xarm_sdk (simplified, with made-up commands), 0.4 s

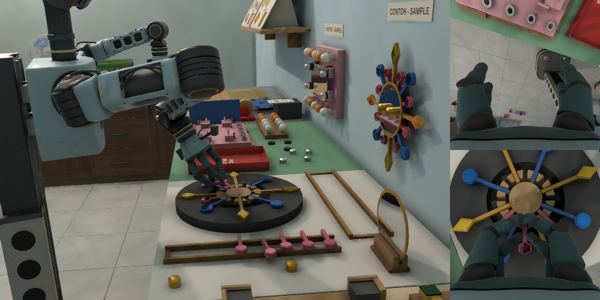R 393 -164 65, 42 -34 -84, -63 -78 0, 0, tips 19 -8 130, 19 5 130, -19 10 131, -19 -11 131. L 382 395 227, 0 0 -100, 0 -100 0, 112, tips 19 66 131, 19 -66 131, -19 -66 131, -19 66 131. Base. Camera 53 -1240 488, 31 90 -29, 94 -34 -4
right.set_servo_cartesian([393.4, -164.1, 65.2, -180.0, -33.0, -39.1])
right.set_gripper_position(0)
right.move_thumb(18.6, -8.1, 130.3)
right.move_index(18.6, 5.1, 130.3)
right.move_middle(-18.6, 9.6, 131.1)
right.move_ring(-18.6, -10.6, 131.3)
left.set_servo_cartesian([382.5, 395.3, 226.8, 179.9, 0.1, -0.1])
left.set_gripper_position(850)
left.move_thumb(18.6, 66.1, 131.0)
left.move_index(18.6, -66.1, 131.0)
left.move_middle(-18.6, -66.1, 131.0)
left.move_ring(-18.6, 66.1, 131.0)
base.move(0.0, 0.0, 0.0)

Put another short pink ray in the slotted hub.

right.set_servo_cartesian([392.3, -166.4, 63.5, -180.0, -33.0, -39.2])
right.move_thumb(18.6, -6.1, 129.5)
right.move_index(18.6, 1.7, 128.6)
right.move_middle(-18.6, 4.5, 128.9)
right.move_ring(-18.6, -4.4, 129.2)
left.set_servo_cartesian([382.5, 395.2, 226.8, 180.0, 0.0, -0.1])
